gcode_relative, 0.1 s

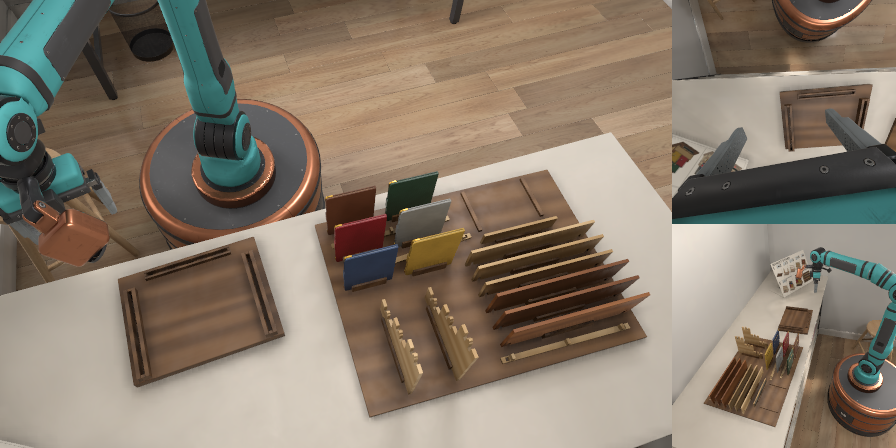R 488 -335 236, 0 0 -100, 0 100 0, 110. Base. Camera 1057 -146 930, -45 23 -86, 47 88 -1

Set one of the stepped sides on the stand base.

G91 G1 X2.4 Y-0.1 Z-1.1 A0.1 B0.1 C0.0 S110.0
M100 (base) 18.2 2.6 0.0
